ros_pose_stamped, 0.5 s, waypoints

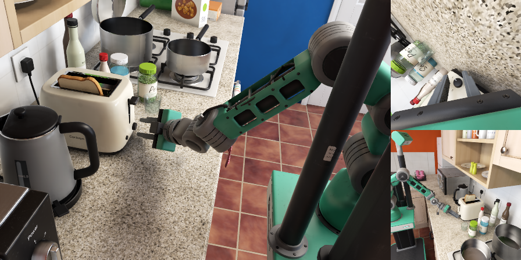R 244 578 37, 54 71 -45, -64 0 -77, 32. Camera -588 345 661, 81 7 -58, 16 -98 10
pose: {position: {x: 0.2444, y: 0.5784, z: 0.0365}, orientation: {x: -0.706, y: 0.477, z: -0.031, w: 0.522}}
gripper: {position: 0.0323}

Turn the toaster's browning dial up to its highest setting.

pose: {position: {x: 0.2460, y: 0.5929, z: 0.0345}, orientation: {x: -0.706, y: 0.480, z: -0.027, w: 0.519}}
gripper: {position: 0.0183}
